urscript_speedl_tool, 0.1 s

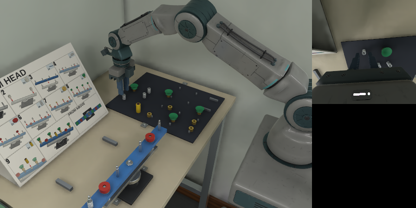R -119 691 1004, 1 100 0, 51 0 86, 26. Base. Camera 738, 1 60 80, 100 -2 0

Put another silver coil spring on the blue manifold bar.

speedl(in_tool([0.001, 0.000, 0.056, 0.00, 0.00, 0.00]), a=5)
rq_move(194)
set_base([0.000, 0.000, 0.00])
